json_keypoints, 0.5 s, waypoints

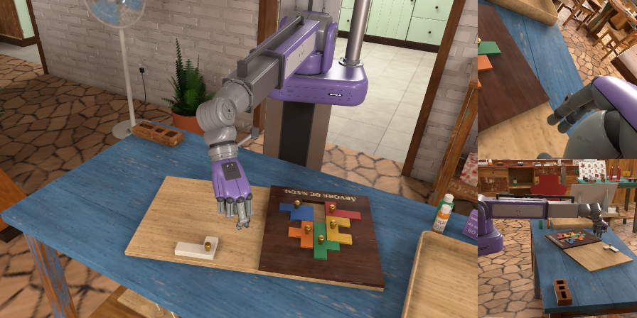R 737 -120 83, -1 2 -100, 88 47 0, 33, tips 15 24 122, 24 71 123, 6 72 123, -9 31 78, -19 33 70. Camera 1398 -34 661, -83 -11 -54, -15 99 3
{"arm": {"points": [738.3, -123.0, 203.3, 713.8, -132.9, 83.4, 760.2, -107.9, 83.4], "thumb": [15.3, 23.7, 122.1], "index": [23.9, 71.2, 123.1], "middle": [6.2, 71.7, 123.2], "ring": [-8.6, 31.1, 78.1], "little": [-18.5, 32.7, 69.9]}}

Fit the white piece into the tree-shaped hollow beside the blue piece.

{"arm": {"points": [793.4, -177.6, 192.0, 767.8, -181.5, 72.0, 819.8, -174.1, 72.1], "thumb": [14.8, 23.5, 122.1], "index": [23.9, 71.1, 123.3], "middle": [6.2, 71.9, 123.3], "ring": [-8.5, 30.8, 77.5], "little": [-18.1, 32.6, 69.9]}}
